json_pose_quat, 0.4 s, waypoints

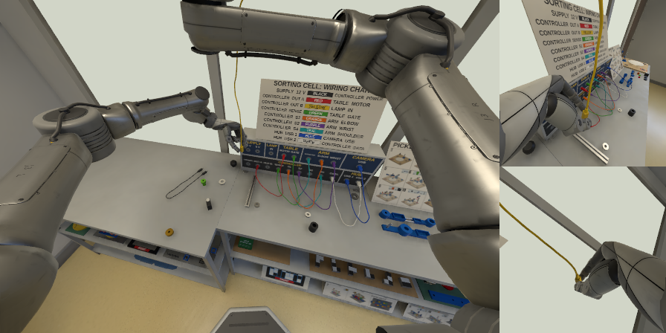R 717 -12 1531, 71 -71 1, 71 71 1, 0, tips 17 40 135, 17 61 136, 7 48 68, -11 47 60. L 697 16 1071, -52 -39 -76, -60 80 0, 7, tips 16 -35 134, 17 -69 135, 7 -47 80, -11 -43 71. Base. Camera 140 -1 1500, 72 -3 -70, -3 -100 0
{"right": {"position": [0.717, -0.012, 1.531], "rotation": [0.658, 0.274, 0.649, -0.266], "gripper": 0.000, "thumb": [0.017, 0.040, 0.135], "index": [0.017, 0.061, 0.136], "middle": [0.007, 0.048, 0.068], "ring": [-0.011, 0.047, 0.060]}, "left": {"position": [0.697, 0.016, 1.071], "rotation": [0.327, 0.295, -0.891, 0.110], "gripper": 0.007, "thumb": [0.016, -0.035, 0.134], "index": [0.017, -0.069, 0.135], "middle": [0.007, -0.047, 0.080], "ring": [-0.011, -0.043, 0.071]}, "base": [0.000, 0.000, 0.000]}

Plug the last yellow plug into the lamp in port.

{"right": {"position": [0.718, -0.013, 1.530], "rotation": [0.657, 0.273, 0.650, -0.266], "thumb": [0.023, 0.057, 0.129], "index": [0.020, 0.043, 0.130]}, "left": {"position": [0.698, 0.016, 1.070], "rotation": [0.326, 0.296, -0.891, 0.109], "gripper": 0.000, "thumb": [0.016, -0.041, 0.134], "index": [0.017, -0.061, 0.135], "ring": [-0.011, -0.043, 0.072]}}
